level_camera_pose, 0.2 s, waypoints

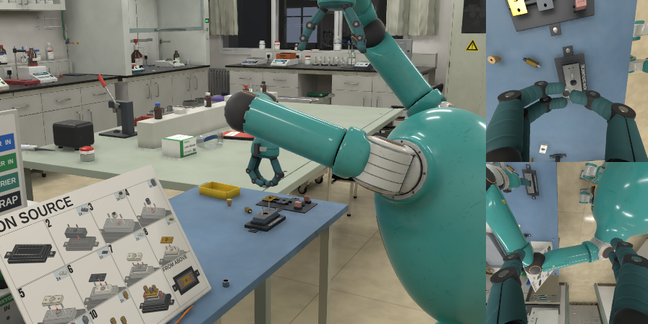R 211 60 1373, -12 97 -23, 91 1 -41, 126, tips 0 -75 146, 12 74 147, -12 74 147. L 59 462 1554, 0 100 0, 73 0 -68, 4, tips 0 12 130, 12 -11 131, -12 -7 130. Base. Camera 567, 0 24 97, 100 1 0
R553515593488597477591501459126t500500500i500500500m500500500 L515616638500600500573500432004t500500500i500500500m500500500 B500500500

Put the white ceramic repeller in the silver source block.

R552515593488597477591501458126 L514616638500600500573500432000t500497498i500506496m500501499 B484491528
